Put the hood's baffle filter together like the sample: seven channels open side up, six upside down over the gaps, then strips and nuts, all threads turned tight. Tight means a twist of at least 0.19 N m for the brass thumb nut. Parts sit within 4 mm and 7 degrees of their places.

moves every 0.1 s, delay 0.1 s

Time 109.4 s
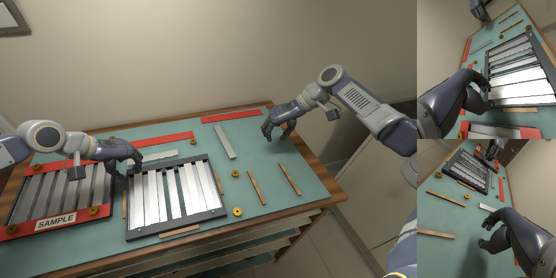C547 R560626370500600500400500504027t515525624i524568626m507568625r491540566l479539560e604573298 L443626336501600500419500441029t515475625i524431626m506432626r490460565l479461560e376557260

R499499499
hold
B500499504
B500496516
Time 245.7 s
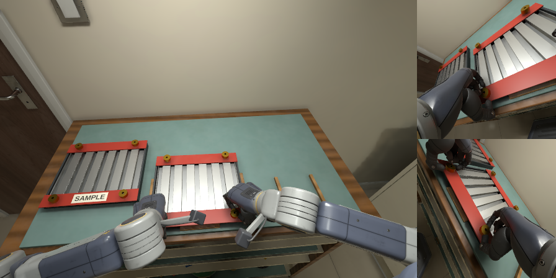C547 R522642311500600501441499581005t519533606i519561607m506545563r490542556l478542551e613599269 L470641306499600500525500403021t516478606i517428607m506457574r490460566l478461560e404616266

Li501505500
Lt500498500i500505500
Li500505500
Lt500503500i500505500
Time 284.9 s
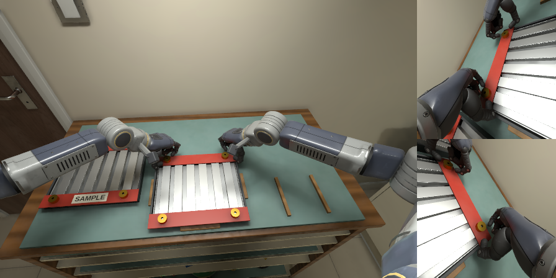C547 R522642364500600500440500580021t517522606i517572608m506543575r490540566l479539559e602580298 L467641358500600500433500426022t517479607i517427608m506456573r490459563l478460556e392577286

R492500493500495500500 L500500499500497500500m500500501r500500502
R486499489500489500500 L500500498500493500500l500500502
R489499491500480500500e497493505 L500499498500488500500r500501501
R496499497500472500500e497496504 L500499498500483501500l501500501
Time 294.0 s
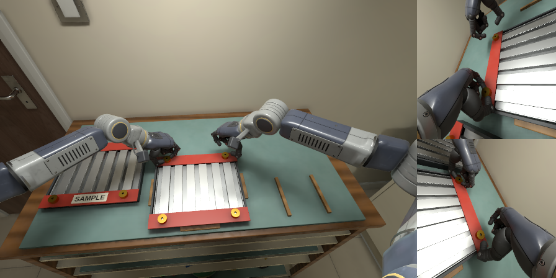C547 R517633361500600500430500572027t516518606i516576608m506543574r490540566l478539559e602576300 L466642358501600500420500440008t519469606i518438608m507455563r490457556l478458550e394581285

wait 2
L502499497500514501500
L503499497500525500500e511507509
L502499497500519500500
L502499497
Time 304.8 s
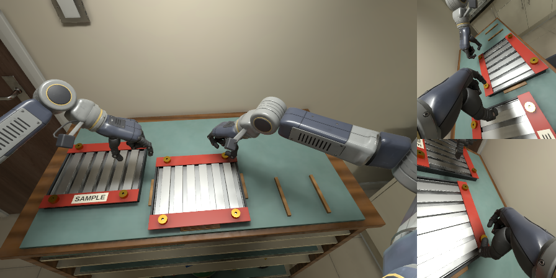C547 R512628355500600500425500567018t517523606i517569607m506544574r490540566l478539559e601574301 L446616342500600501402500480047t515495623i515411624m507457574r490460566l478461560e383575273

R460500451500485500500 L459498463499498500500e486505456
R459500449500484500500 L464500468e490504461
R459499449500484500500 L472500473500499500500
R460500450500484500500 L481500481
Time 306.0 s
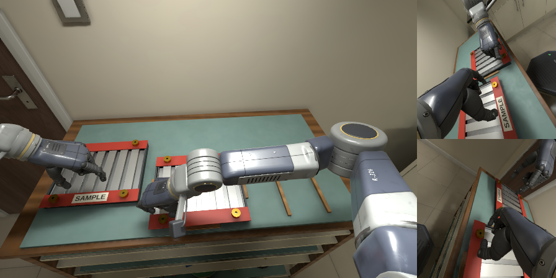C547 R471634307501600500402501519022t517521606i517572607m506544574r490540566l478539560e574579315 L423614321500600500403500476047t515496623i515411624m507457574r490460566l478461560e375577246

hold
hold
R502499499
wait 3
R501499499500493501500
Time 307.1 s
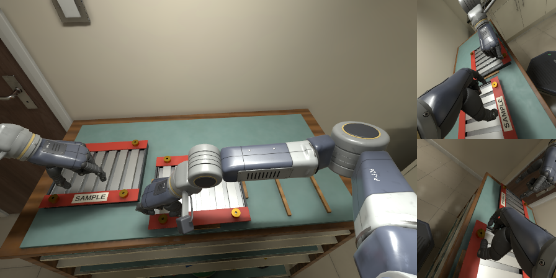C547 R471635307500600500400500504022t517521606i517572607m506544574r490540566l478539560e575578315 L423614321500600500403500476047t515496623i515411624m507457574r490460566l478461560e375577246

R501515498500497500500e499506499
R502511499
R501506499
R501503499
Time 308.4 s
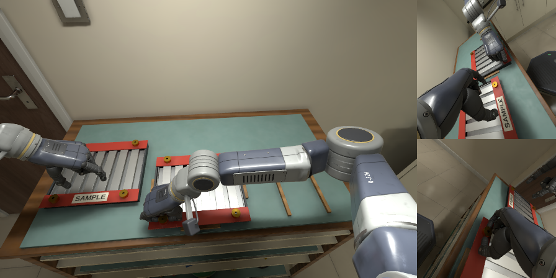C547 R471642306500600500400500496013t517527606i517566608m506543574r490540566l478539560e574581314 L423614321500600500403500476047t515496623i515411624m507457574r490460566l478461560e375577246

Rt501503500i500501500
Rt501503500
Rt500504500
Rt499500500i500499500
Rt500505498i501492497m500500499r500500498l501500498
Rt502512494i503486493m500500497r500500497
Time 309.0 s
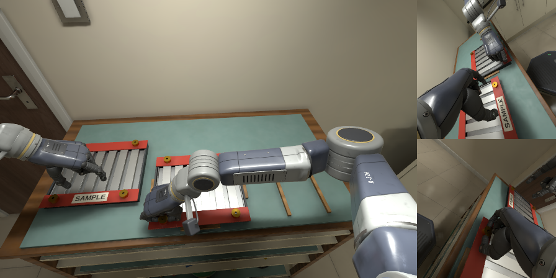C547 R471642306500600500400500496009t517530606i517566608m506543574r490540566l478539559e574581314 L423614321500600500403500476047t515496623i515411624m507457574r490460566l478461560e375577246

Rt502518491i503482490m500500497r500500497l501500497
Rm500500497r500500497
Rt502519491i504482491m500500497r500500497l501500498
Ri504482490m500500497r500500497l500500498
Rm500500497r500500497l500500498
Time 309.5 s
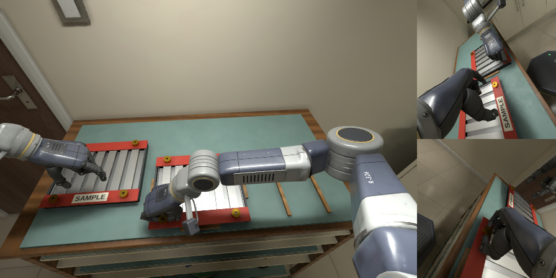C547 R471642306500600500400500496008t517531606i518565608m506544570r490540562l479539556e574581314 L423614321500600500403500476047t515496623i515411624m507457574r490460566l478461560e375577246

hold
Rm500500497r500501497l500501498
hold
R501500497500507501500m500500497l500501498
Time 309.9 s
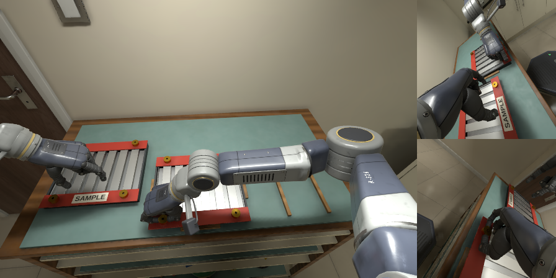C547 R471642306501600500400501497008t519531606i521565608m506544566r490541558l479540553e574581314 L423614321500600500403500476047t515496623i515411624m507457574r490460566l478461560e375577246

R501500497500520501500
R501500496500529500500m500501498r500501499l500501498
R501500497500532500500
R500499498501526501500
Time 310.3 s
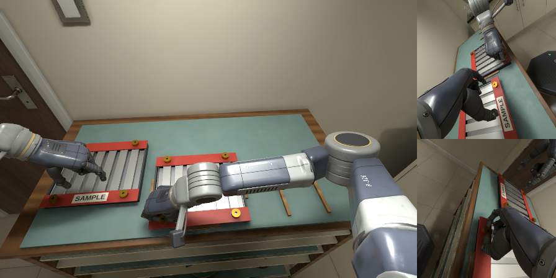C547 R472642306501600500404501528007t514532606i521564608m506544563r490541557l478541551e574584313 L423614321500600500403500476047t515496623i515411624m507457574r490460566l478461560e375577246

R500499499501513501500t508517491r499501499
hold
hold
R500499499500512501500
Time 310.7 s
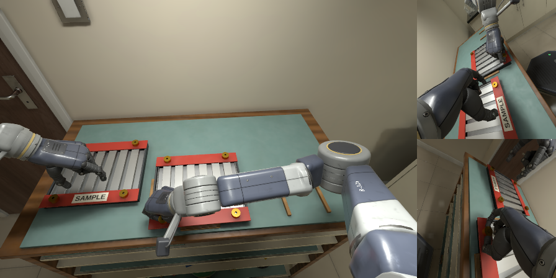C547 R471642306501600500410501544007t512532606i522563608m506545563r490542556l478542551e572589312 L423614321500600500403500476047t515496623i515411624m507457574r490460566l478461560e375577246

R500499499500522501500t511517490r500501500
R500499499501517501500e491509499
hold
hold
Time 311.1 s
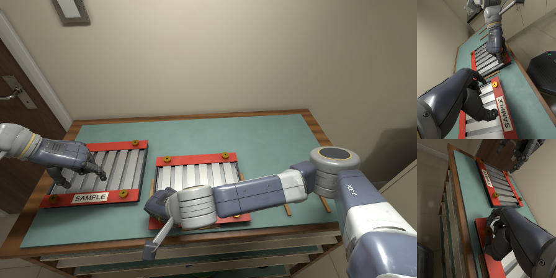C547 R471642306500600500421500561006t510532606i522563607m506545563r490543556l478542551e569593311 L423614321500600500403500476047t515496623i515411624m507457574r490460566l478461560e375577246

Rt514518490
Rt511514493i499486492
Rt504505498i499495498
Rt500499500i500501500
Rt500498500i501502500
R501499500500501500500t500496501i500503500
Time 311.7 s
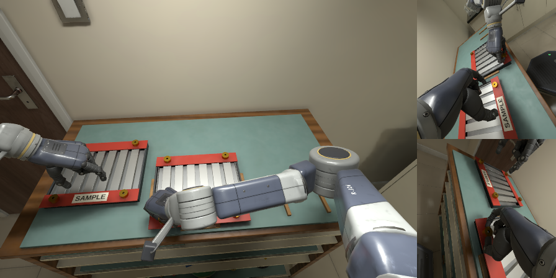C547 R471642306500600500421500561008t509532606i522564608m506545563r490543556l478542551e569593312 L423614321500600500403500476047t515496623i515411624m507457574r490460566l478461560e375577246

Rt500495500i500504500
Rt502488501i497511500m500499505r500498503l500499504
Rt503490501m500498507r500497504l500499503
Rt504493500i497506499m500498507r500498506l501498505
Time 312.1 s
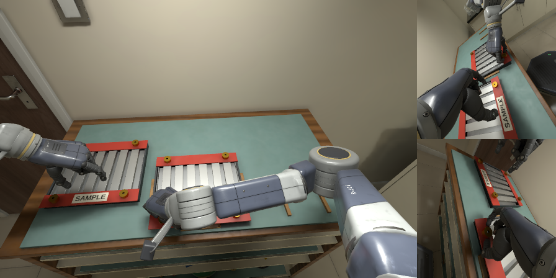C547 R471641306500600500421500562021t510522607i520573608m506544566r490542558l478541553e569593312 L423614321500600500403500476047t515496623i515411624m507457574r490460566l478461560e375577246

Rt504497500i497502500m500500506r500499505l500500503
Rt503499500m500501504l500501503
R501499499i498500500m500501503r500500502l500500502
R501497499t501500500r500500502
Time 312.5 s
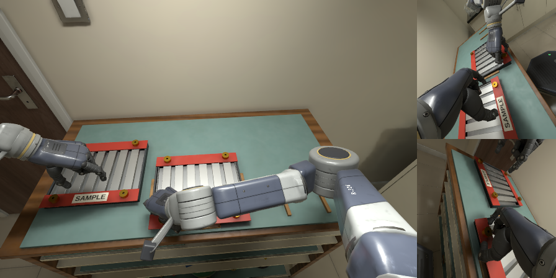C547 R471642306500600500421500562027t515517607i517577608m506543573r490540564l478541557e568593312 L423614321500600500403500476047t515496623i515411624m507457574r490460566l478461560e375577246

R501494499r500500502
R501490499l501500501
R501486499
R501484499
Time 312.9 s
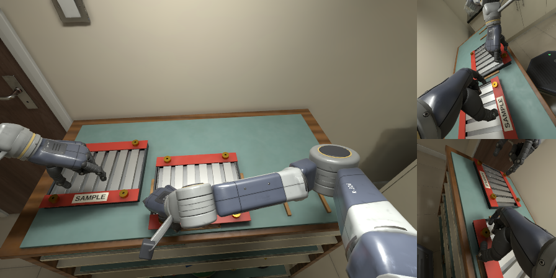C547 R471638306500600500421500562027t516517607i516576608m506543574r490540566l478540558e568592312 L423614321500600500403500476047t515496623i515411624m507457574r490460566l478461560e375577246

R501485499l500499501
R501488499
R501493499
hold
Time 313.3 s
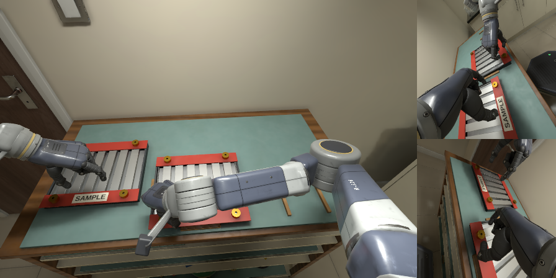C547 R471633306500600500421500562027t516517607i516576608m506543574r490540566l478539559e568589313 L423614321500600500403500476047t515496623i515411624m507457574r490460566l478461560e375577246

hold
R506495501t500497502i499504503
R513488503t500492510i499512515
R524478506t500488515i500510515e526486499
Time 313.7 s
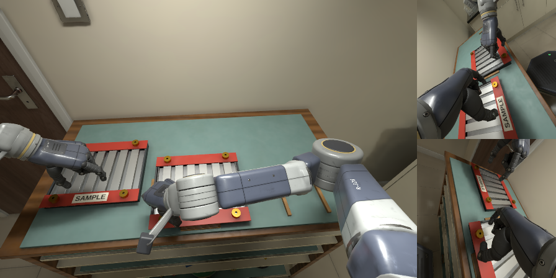C547 R473631306500600500421500562031t516516609i515579611m506543574r490540566l478539559e569589313 L423614321500600500403500476047t515496623i515411624m507457574r490460566l478461560e375577246

R535470509500499500500t500490512e537481495
R546468511t499495506i500502503e549482487
R553471513500499500500e557485477
R556480514e561491466
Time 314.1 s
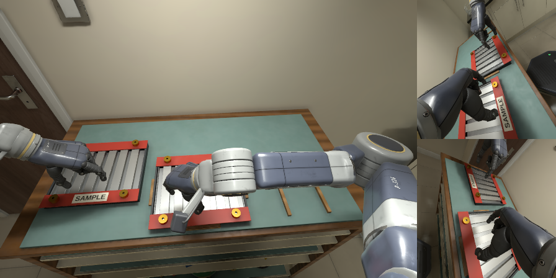C547 R489619311500600500421500561047t515504623i515589624m506543574r490540566l478539559e584582310 L423614321500600500403500476047t515496623i515411624m507457574r490460566l478461560e375577246

R557489514499499500500e556495457
R557495514499498500500
R556498515
R556500515500499499500
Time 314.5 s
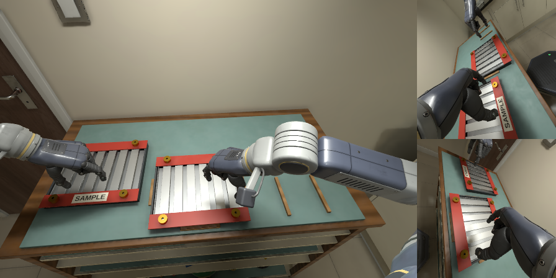C547 R514614317499600500419500559047t515504623i515590624m506543574r490540566l478539559e609580291 L423614321500600500403500476047t515496623i515411624m507457574r490460566l478461560e375577246

R557500515500499499500e527503449
R556500515e521502452
R556500515500499500500e514503458
R556500515e509505464
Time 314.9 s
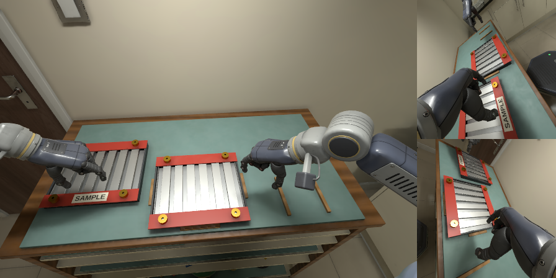C547 R538614324499600500419500559047t515504623i515590624m506543574r490540566l478539559e621582268 L423614321500600500403500476047t515496623i515411624m507457574r490460566l478461560e375577246

R555500515500498499500e505504473
R548500513e503501482
R538500510e502500489
R526500506e501500494
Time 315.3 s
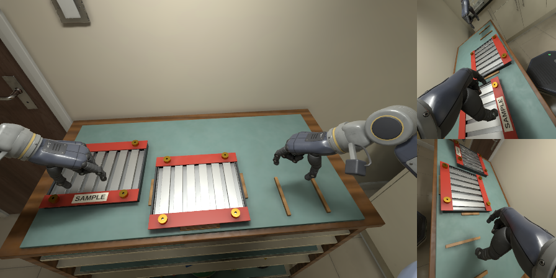C547 R561615330499600500418500557047t515504623i515590624m506543574r490540566l478539559e624584255 L423615321500600500403500476047t515496623i515411624m507457574r490460566l478461560e374577246

R516499503e501500497
R507499501e500501500
Re500500501
R500500499
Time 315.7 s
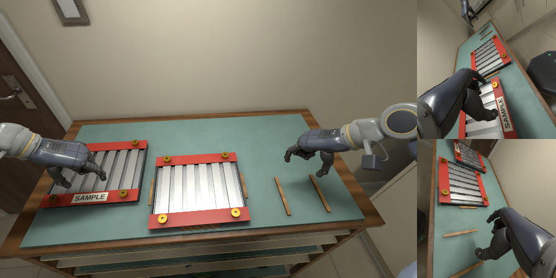C547 R567614331500600500418500557047t515504623i515590624m506543574r490540566l478539559e624584253 L423614321500600500403500476047t515496623i515411624m507457574r490460566l478461560e375577246

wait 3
R499499499
hold
R499500499
hold
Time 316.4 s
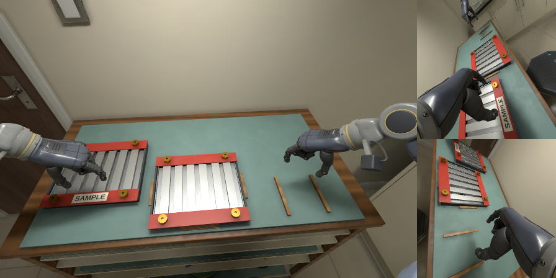C547 R567614331500600500418500557047t515504623i515590624m506543574r490540566l478539559e624584253 L423614321500600500403500476047t515496623i515411624m507457574r490460566l478461560e375577246

hold
hold
R500495499t501504496i500492489
R500490499t501510488i501488483
R500489499501499500500t501511484i501490485
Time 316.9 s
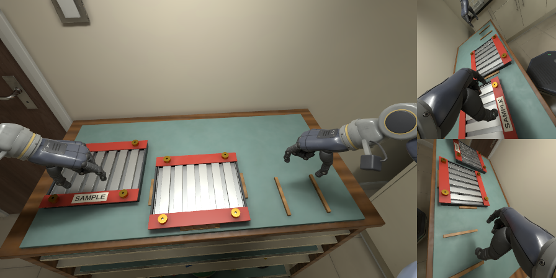C547 R566614331500600500418500557044t515506623i515586622m506543574r490540566l478539559e624584254 L423614321500600500403500476047t515496623i515411624m507457574r490460566l478461560e375577246

R499492498t501510488i501492494
R493496495500498500500t500504494i500497499
R485498492500496500500t500503498i500497500e500497505
R473499487500492500500i500498499e499497510
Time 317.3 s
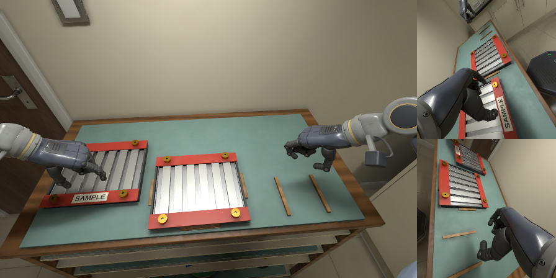C547 R565611331500600500417500555025t516519607i516574608m506543574r490540566l478539559e624582254 L423614321500600500403500476047t515496623i515411624m507457574r490460566l478461560e374577246

R463501481500489500500t500505499i501494498m500500498r500501498l501500498e498500513
R455507477500487500500t500499500i500499500m499500500r500501500l501500500e496504517
R450514475500486500500t500504499i500496499m500500499r500500499l500500499e493506522
R448525475500485501500t500500501i499503501m500500501r500500501l500500501e490513523
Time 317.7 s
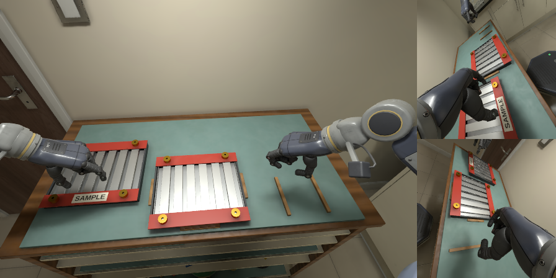C547 R550612324500600500409500542020t516522606i517570607m506543573r490541565l479539558e623582260 L423614321500600500403500476047t515496623i515411624m507457574r490460566l478461560e375577246

R450533475500485501500e486518524
R456535477500487500500r500500501e485519523
R464532481500489500500t500499500i500501500e486517519
R476524487500492501500e489513512
